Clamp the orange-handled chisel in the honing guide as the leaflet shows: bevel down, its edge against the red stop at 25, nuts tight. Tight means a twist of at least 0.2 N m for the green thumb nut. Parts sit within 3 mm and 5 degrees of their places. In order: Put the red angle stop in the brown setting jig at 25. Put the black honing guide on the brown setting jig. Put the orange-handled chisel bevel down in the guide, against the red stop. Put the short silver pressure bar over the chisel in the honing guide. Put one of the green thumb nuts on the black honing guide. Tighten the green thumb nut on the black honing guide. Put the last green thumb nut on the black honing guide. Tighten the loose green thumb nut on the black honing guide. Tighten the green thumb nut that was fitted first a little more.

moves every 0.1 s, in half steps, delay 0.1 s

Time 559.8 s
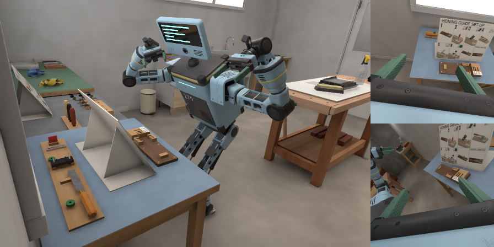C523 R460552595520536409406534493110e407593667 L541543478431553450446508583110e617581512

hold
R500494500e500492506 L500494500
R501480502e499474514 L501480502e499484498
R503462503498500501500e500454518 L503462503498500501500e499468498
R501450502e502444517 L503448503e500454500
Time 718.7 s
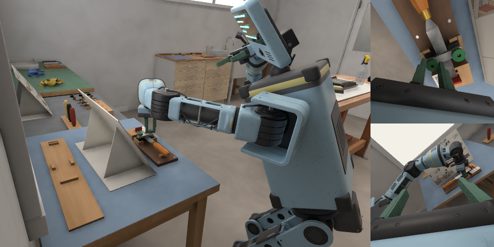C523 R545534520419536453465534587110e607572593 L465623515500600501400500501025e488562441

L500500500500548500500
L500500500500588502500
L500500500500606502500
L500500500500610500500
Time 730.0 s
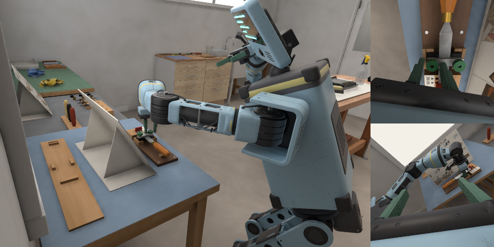C523 R545534520419536453465534587110e607572593 L465623515500600501408500460034e488564441

L500500500500416500500
L500500500498396500500
L500500500498394498500
L500500500500394500500
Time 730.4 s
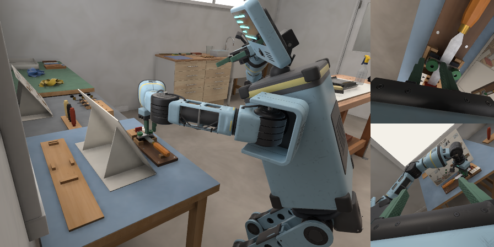C523 R545534520419536453465534587110e607572593 L465623515500600500441500419034e488564441

L500500500500392500500
L500500500500392500500e500492500
L500500500500394500500
L500498500500394500500
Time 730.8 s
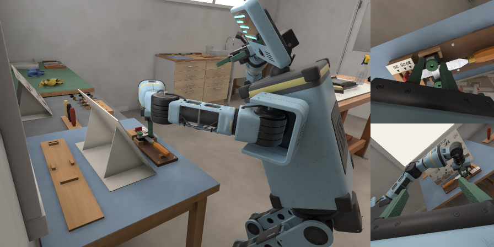C523 R545534520419536453465534587110e607572593 L465623515500600500518500402034e488564441

L500500500500392500500
L500500500500392500500
L500500500500394500500
L500500500500394500500
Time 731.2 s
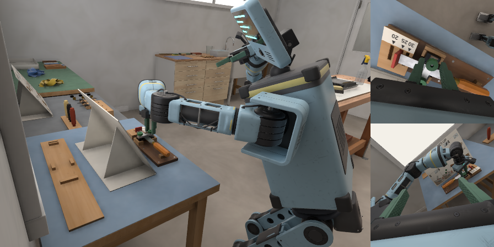C523 R545534520419536453465534587110e607572593 L465623515500600501584500446034e488564441

L500500500500394500500
L500500500500394500500
L500500500500392500500
L500500500500392500500
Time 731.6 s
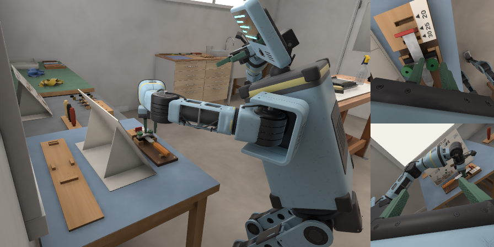C523 R545534520419536453465534587110e607572593 L465623515500600501597500523034e488564441

L500500500500392500500e500492502
L502500500500394498500
L500498502500392500500
L500502500498392500500
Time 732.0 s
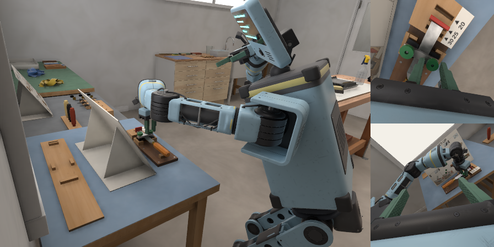C523 R545534520419536453465534587110e607572593 L465623515500600501550499586034e488563441

L500500500498394500500
L500500500500394500500
L500500500500400500500
L500500500500438500500
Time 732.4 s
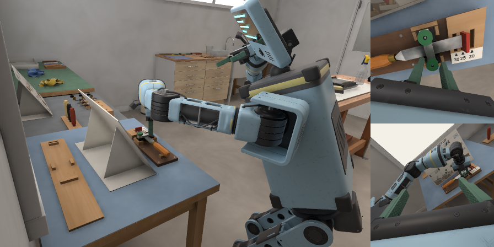C523 R545534520419536453465534587110e608572593 L465623515500600501463499593034e488563441

hold
L500500500500498500500
hold
L500500500500500500466
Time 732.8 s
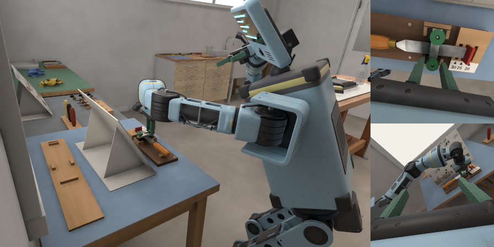C523 R545534520419536453465534587110e608572593 L465623515500600501447499585034e488563441

hold
hold
hold
L500500500500508500500
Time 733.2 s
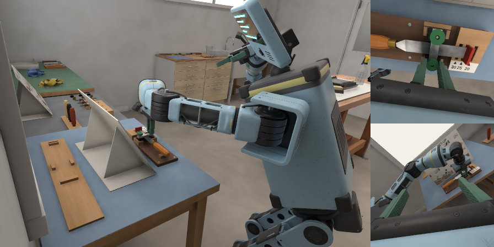C523 R545534520419536453465534587110e607572593 L465623515500600501447499585024e488563441

L500500500500544500500
L500500500500582500500
L500500500500600500500
L500500500500602500500
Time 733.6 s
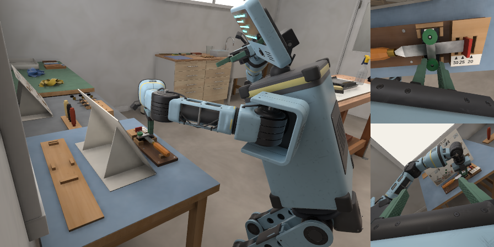C523 R545534520419536453465534587110e607572593 L465623515500600501476499597024e488563441

L500500500500602500500
L500500500500602500500
L500500500500604500500
L500500500500604500500e500494500
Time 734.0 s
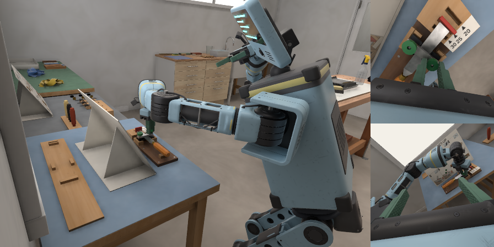C523 R545534520419536453465534587110e607572593 L465623515500600500559500581024e488564441

L500500500500604500500
L500500500502604500500
L500500500502602500500
L500500500500604500500
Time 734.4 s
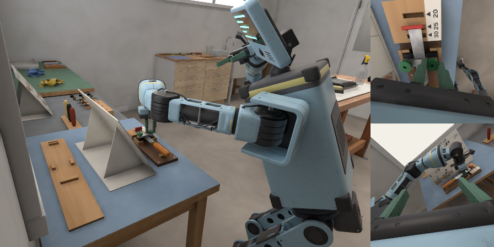C523 R545534520419536453465534587110e607572593 L465623515500600501599500516024e488563441

L500500500500604500500
L500500500500604500500
L500500500500604500500
L500500500500604500500
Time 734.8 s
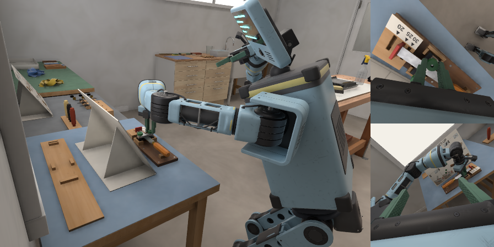C523 R545534520419536453465534587110e607572593 L465623515500600501586500450023e488564441

L500500500500604500500
L500500500500604500500
L502500500500604500500
L502500500500598500500
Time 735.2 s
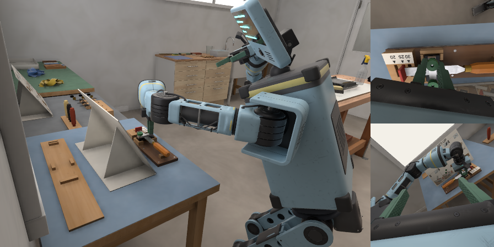C523 R545534520419536453465534587110e607572593 L465623515500600500518500402023e488564441

L502500500500564500500
hold
hold
hold
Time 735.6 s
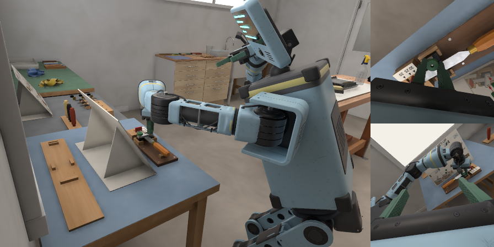C523 R545534520419536453465534587110e607572593 L465623515500600500482500402023e488565441

L500500500500504500515
L500500500500502500513
hold
hold
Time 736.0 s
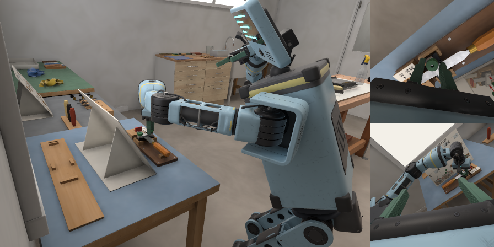C523 R545534520419536453465534587110e607572593 L465623515500600500481500402036e488565441

hold
hold
L500486498500482500500
L500470498500460500503
L496468496500438500500e500476494
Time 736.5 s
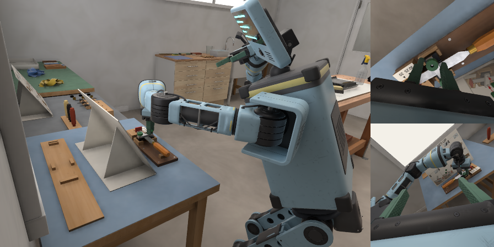C523 R545534520419536453465534587110e607572593 L465621515500600500490500401036e488563441

L490476492500422500500
L484488490500414500500
L482496488500412500500
L484498486500412500500
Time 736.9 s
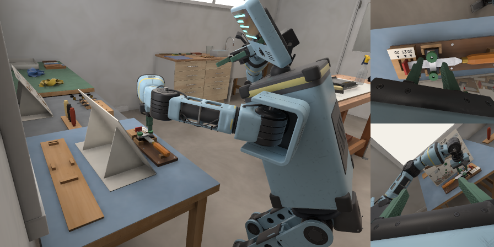C523 R545534520419536453465534587110e608572593 L463617513500600500547500412039e487560440

L484498486500412500500
L484500488500412500500
L486500488500412500500
L486500488500410500500
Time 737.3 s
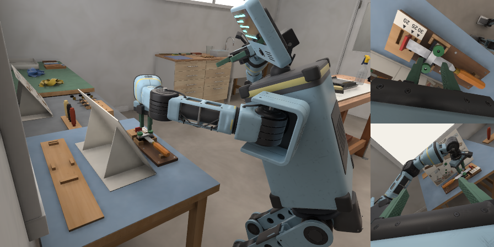C523 R545534520419536453465534587110e608572593 L459617511500600501592500460039e487560438

L486502490498410500500
L486502490498412500500
L488504490500412500500
L488504490500414500500
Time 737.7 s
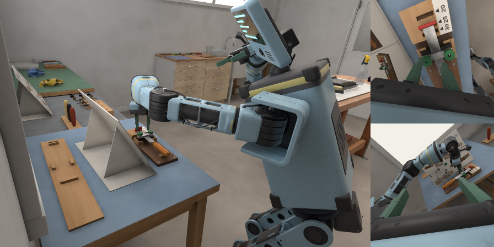C523 R545534520419536453465534587110e608572593 L456617508500600500597500526039e486561437

L488504492500420500500e500494494
L492506496500438500500
L498508498500456500500
L500508500500478500500
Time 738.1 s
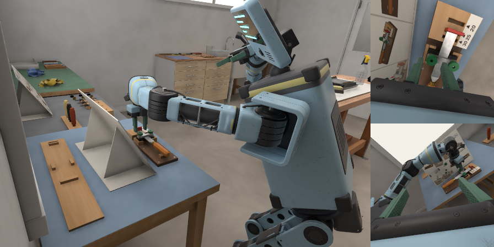C523 R545534520419536453465534587110e607572593 L454618507500600500570499572039e486560437

hold
L500500500
L502500500500500500500
hold
hold
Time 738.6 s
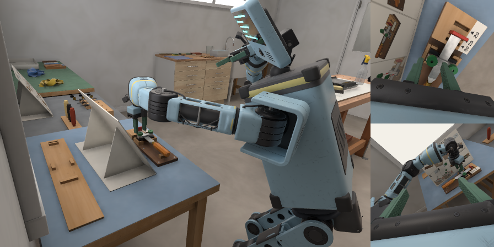C523 R545534520419536453465534587110e607572593 L454619507500600500565499576039e486561437

L498508500
L498516500500502502500
L500520500
L500516500500500500500
L500510500
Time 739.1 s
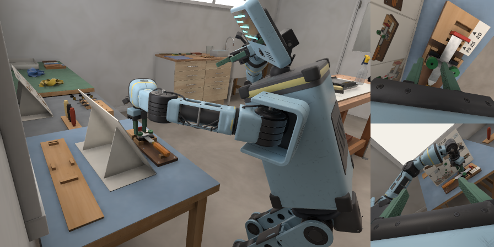C523 R545534520419536453465534587110e607572593 L454622507499600500566500575039e486562437

hold
hold
L500500500500500500461
hold
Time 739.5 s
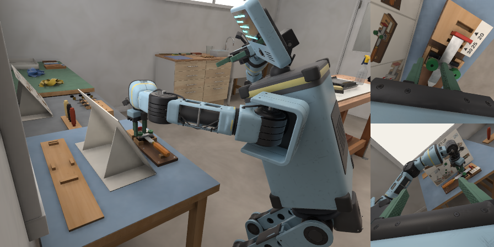C523 R545534520419536453465534587110e607572593 L454623507500600500566500575039e486563437

hold
hold
hold
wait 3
L500500502500540500500
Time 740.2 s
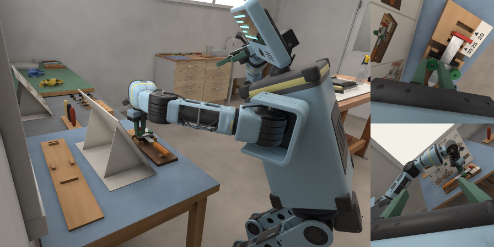C523 R545534520419536453465534587110e607572593 L454623507500600500566500576025e486563437

L500500502500582500500
L500500502500598500500
L500500500500598500500
L500500500500598500500
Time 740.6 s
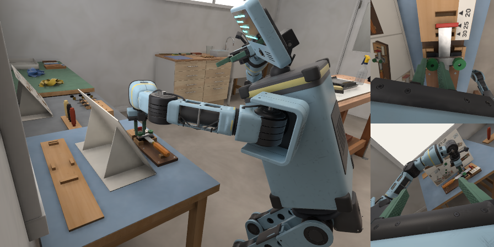C523 R545534520419536453465534587110e607572593 L454623507500600500598500519025e486563437

L500500502500598500500
L500500502500598500500
L500500502500598500500
L502500502500598500500
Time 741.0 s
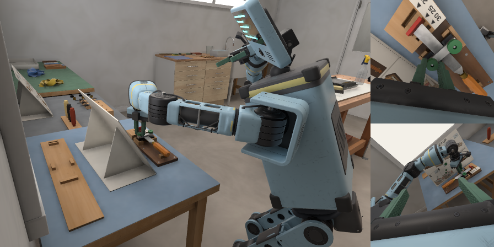C523 R545534520419536453465534587110e607572593 L454623507500600500586500449025e486564437

L502502500500598500500
L502502500500600498500
L500500500500598498500
L500500500500596500500
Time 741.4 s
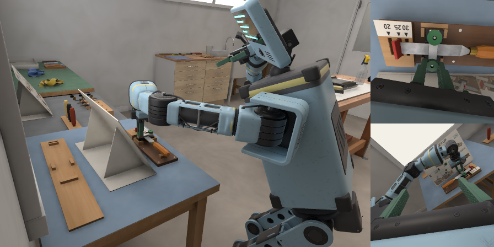C523 R545534520419536453465534587110e607572593 L454623507500600500529500404023e486564437

L498500500500592500500
L498500500500558500500
L498500500500522500500
hold
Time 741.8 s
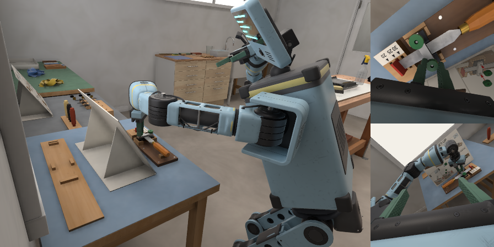C523 R545534520419536453465534587110e607572593 L454623507500600500487500401023e486564437

hold
L500500500500548500500
L500500500500586500500e500494500
L500500500500564500500
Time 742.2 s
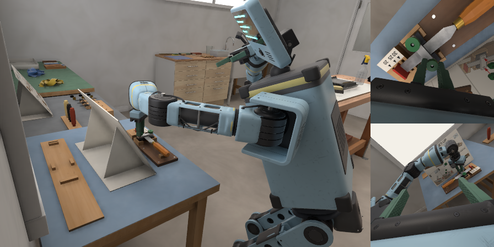C523 R545534520419536453465534587110e607572593 L454623507500600500465500407023e486564437

L500500502500526500500
hold
hold
L500500500500502500517
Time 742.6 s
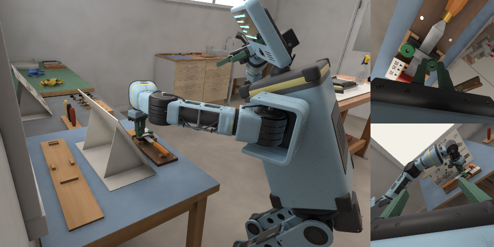C523 R545534520419536453465534587110e607572593 L454623507500600500448500415023e486564437

hold
hold
L500500500
L500498500
L500482500
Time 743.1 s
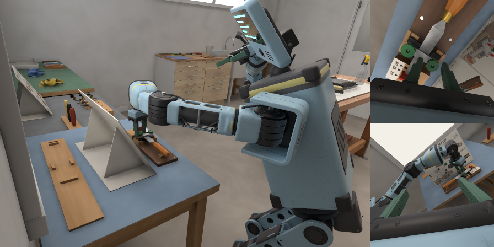C523 R545534520419536453465534587110e608572593 L454623507500600500447500415040e486564437

L498460502502500502500
L494440506506500506500
L488430508510500512500
L482432514514500518500
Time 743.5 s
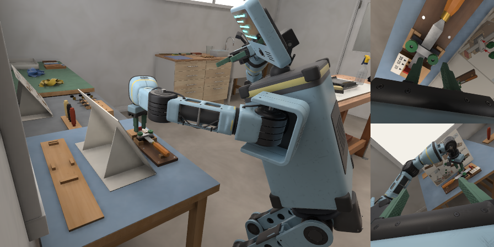C523 R545534520419536453465534587110e607572593 L454616508498600502447501415040e486560436

L476442519519500522500
L476446521519500524500
L478450519519500522500
L484462514514500516500
